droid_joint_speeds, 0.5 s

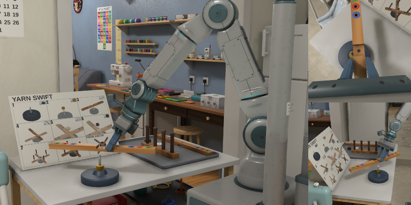R joints -30 16 0 125 31 10 140, 486 272 961, 39 33 -86, 65 -76 1, 30. Torso joints 497. Camera -580 978 1310, 75 -64 -15, -64 -76 1

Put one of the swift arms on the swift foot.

[-0.10, 0.00, -0.06, 0.01, -0.02, -0.01, 0.07, 1.00, 0.000]
